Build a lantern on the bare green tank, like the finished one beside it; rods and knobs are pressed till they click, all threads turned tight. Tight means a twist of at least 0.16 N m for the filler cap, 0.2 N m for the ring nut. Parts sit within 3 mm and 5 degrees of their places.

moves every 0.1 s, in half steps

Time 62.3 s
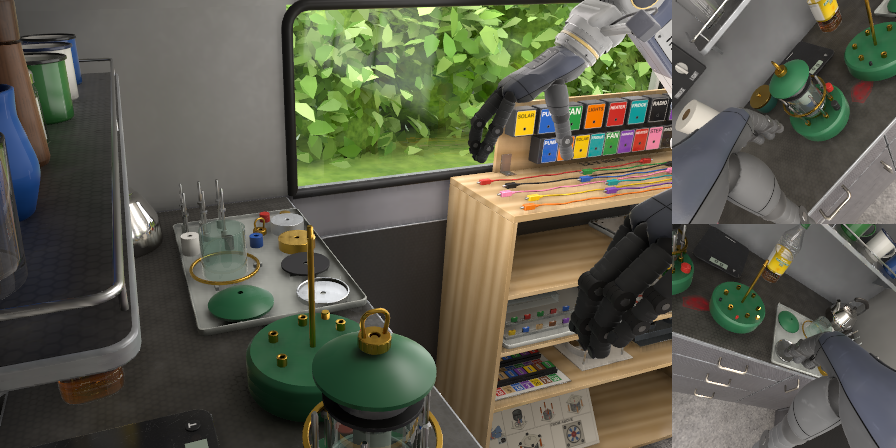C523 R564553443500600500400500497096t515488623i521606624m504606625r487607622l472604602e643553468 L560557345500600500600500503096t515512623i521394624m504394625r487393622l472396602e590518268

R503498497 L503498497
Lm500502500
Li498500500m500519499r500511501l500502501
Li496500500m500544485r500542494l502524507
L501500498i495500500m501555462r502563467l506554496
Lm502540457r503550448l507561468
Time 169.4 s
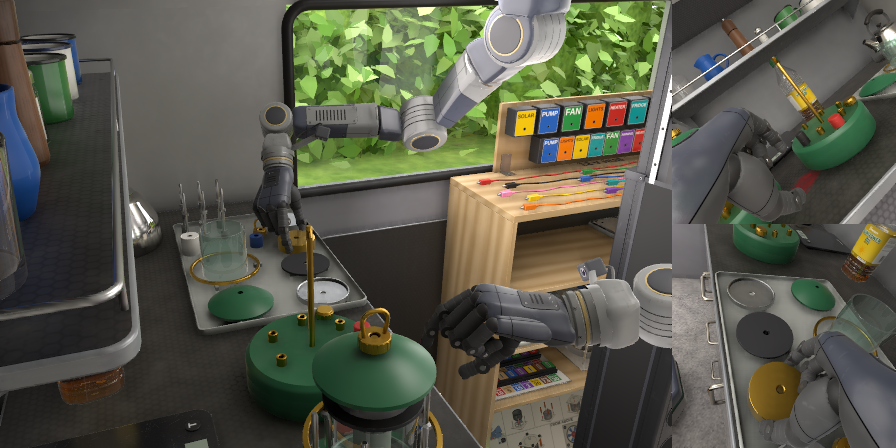C523 R481615512530595490468500405040t515510625i516587626m506544567r490540559l479540554e547570552 L533599395436577507576564492029t515484624i515423625m506456574r490460566l479461559e658568362

R503436484500502500500m500500497r500501498l500501498
R507414466500510500500
R510404445500516500500m500501498r499501499
R510406430500520500500e494492504
R511414419500524500500e488490501
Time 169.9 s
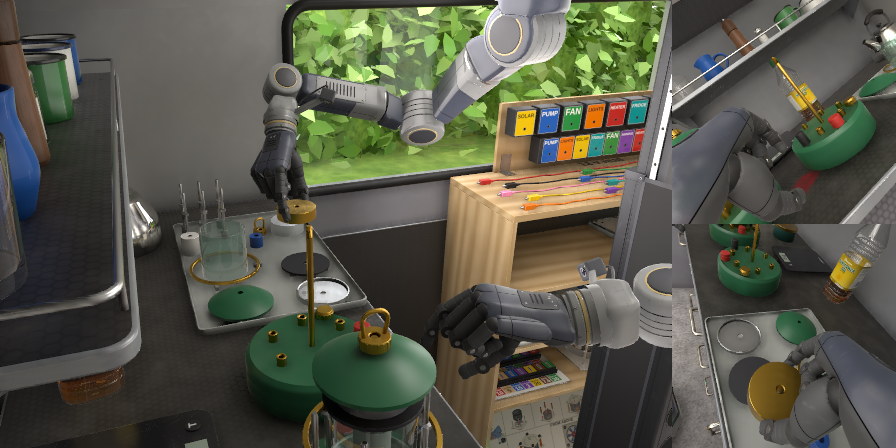C523 R483593500528595487458500409041t515510625i516587626m506545563r490542557l478541552e546567555 L533599395436577507576564492029t515484624i515423625m506456574r490460566l479461559e658568362

R511420413500526500500r500501499l500501499e480490495
R514426407498526499500e472488489
R514430403498524499500e463484485
R513434400500524500500e452478480
R514440398500526500500e444474472
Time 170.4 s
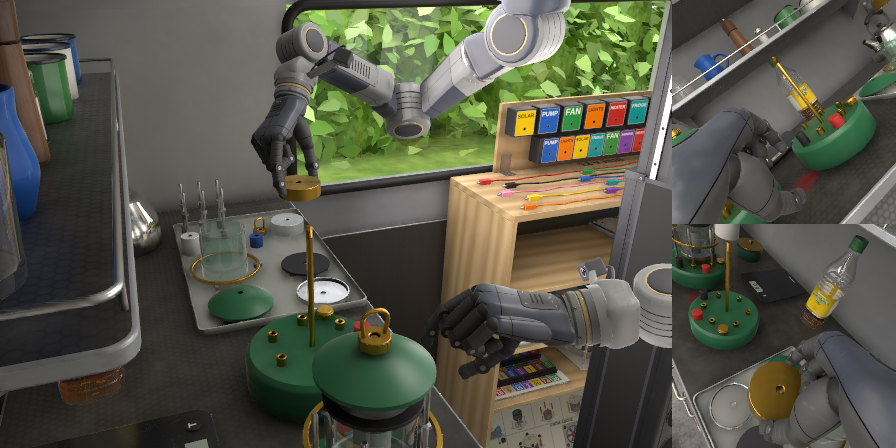C523 R486573474524595481438501422041t515510625i516587626m506545563r490542556l478542551e537562551 L533599395436577507576564492029t515484624i515423625m506456574r490460566l479461559e658568363

R514444397498526499500e439470465
R515448395498524499500e435464455
R513450394498524499500e432458442
R514456392497526501500e433456430
R515462390499526502500e436454420
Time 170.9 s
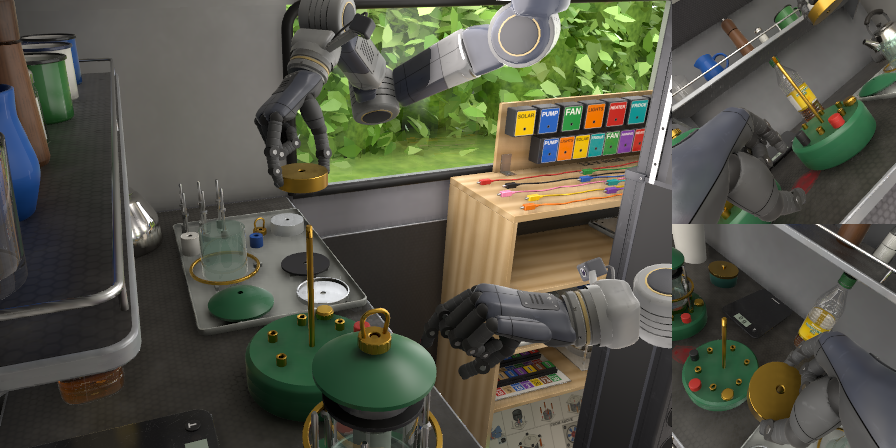C523 R489559444519595476421500439041t515510625i516587626m506545563r490542556l478542551e518552537 L533600395436577507576564492029t515484624i515423625m506456574r490460566l479461559e658568363

R514470392500524500500e444456411
R514480397498522499500e457462408
R512494411498518499500e471474419
R509506427499512502500e483486435
R506516448499506502500
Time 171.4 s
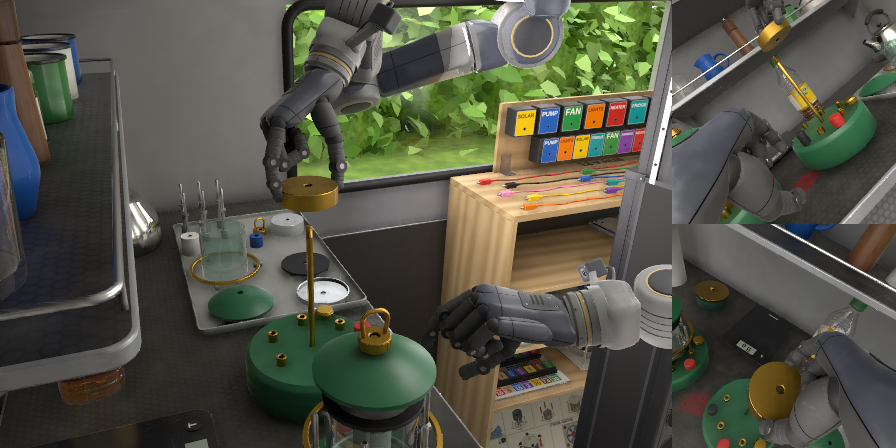C523 R492556417514595473411500454041t515510625i516587626m506545563r490542556l478542551e508543514 L533600394436577507576564492029t515484624i515423625m506456574r490460566l479461559e658568362

R504520467
R502512486
hold
hold
hold
